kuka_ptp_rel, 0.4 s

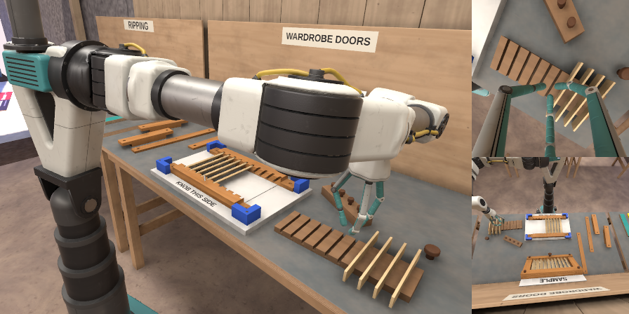R joints 84 106 -92 94 -84 79 -92, 317 -607 83, 1 8 -100, -20 -98 -8, 21, tips 0 -17 199, 14 9 200, -15 8 199. Torso joints 322. Base. Camera -351 -692 549, 77 47 -42, 53 -85 0

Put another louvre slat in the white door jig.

PTP_REL {A1 0.03, A2 -0.22, A3 -2.24, A4 -1.74, A5 -1.52, A6 -2.31, A7 -1.52}
GRIP(21.6)
SET_torso({t1 -1.8})
